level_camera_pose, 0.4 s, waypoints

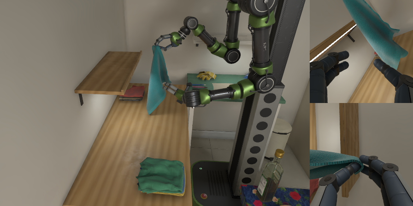R 14 391 1361, -95 21 -24, -20 -98 -5, 0, tips 0 -10 146, 12 4 147, -12 4 147. L 73 595 1169, -63 -1 77, 53 72 44, 48, tips 0 33 145, 12 -32 146, -12 -32 146. Base. Camera 891, 0 51 86, 100 1 0
R503598590405521476480402495000t500500500i500500500m500500500 L518649542437499577553572544048t500500500i500500500m500500500 B500500500

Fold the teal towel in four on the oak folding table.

Rt500526485i500480489m500480488 L523653545431492572560550563048i500499500
